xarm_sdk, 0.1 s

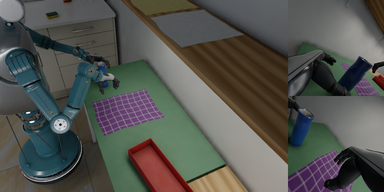R 442 -299 139, 3 1 -100, 99 15 3, 62, tips 15 8 124, 21 85 126, 4 86 125. L 493 -22 99, -12 -96 -25, -99 13 -1, 96, tips 15 9 124, 21 -103 125, 4 -103 125. Base. Camera 146 -1192 938, 37 63 -68, 87 -50 1
right.set_servo_cartesian([441.8, -299.4, 139.0, 178.5, -0.2, 98.5])
right.set_gripper_position(551)
right.move_thumb(15.1, 8.3, 124.5)
right.move_index(21.1, 85.3, 125.6)
right.move_middle(4.1, 85.9, 125.4)
left.set_servo_cartesian([493.0, -22.3, 99.3, -178.4, -75.3, -98.9])
left.set_gripper_position(850)
left.move_thumb(15.3, 9.1, 123.6)
left.move_index(21.1, -103.3, 125.0)
left.move_middle(4.1, -103.3, 125.2)
base.move(0.0, 0.0, 0.0)

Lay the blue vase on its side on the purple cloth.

right.set_servo_cartesian([441.7, -299.4, 138.6, 178.4, -0.1, 98.4])
right.set_gripper_position(553)
right.move_thumb(15.3, 8.1, 124.4)
right.move_index(21.1, 85.5, 125.6)
right.move_middle(4.1, 86.5, 125.3)
left.set_servo_cartesian([489.8, -42.3, 93.3, -180.3, -75.1, -97.2])
left.set_gripper_position(748)
left.move_thumb(15.3, 1.0, 124.6)
left.move_index(21.1, -97.3, 125.9)
left.move_middle(4.1, -98.3, 125.2)
